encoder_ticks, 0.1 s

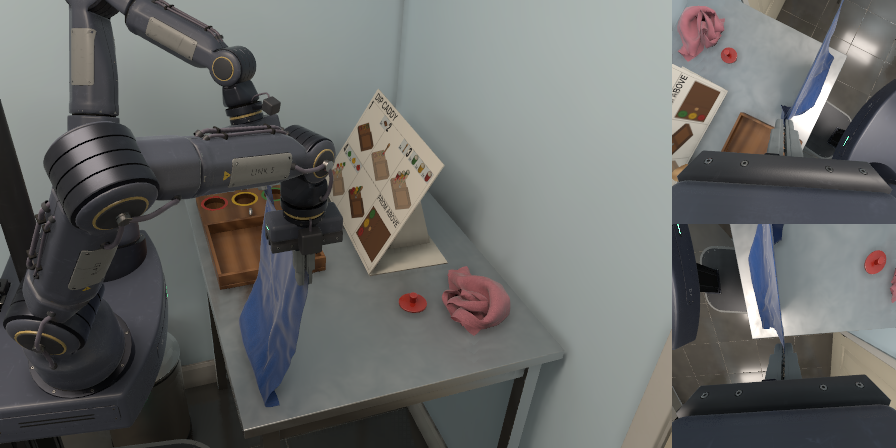R joints 15 23 41 101 -33 73 -60, 423 -146 254, -1 3 -100, 99 15 0, 2. L joints 52 9 74 117 -17 52 147, 382 120 276, 19 -33 -93, -87 -49 0, 2. Torso joints 574. Base. Camera 323 -946 900, 15 81 -56, 98 -17 2
2213,2314,2510,3195,1672,2879,1361,2,2645,2155,2885,3376,1855,2635,3723,2,574,0,0,2048

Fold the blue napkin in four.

2188,2421,2476,3119,1612,2864,1365,0,2474,2314,2742,3299,1675,2673,3815,0,574,0,0,2048
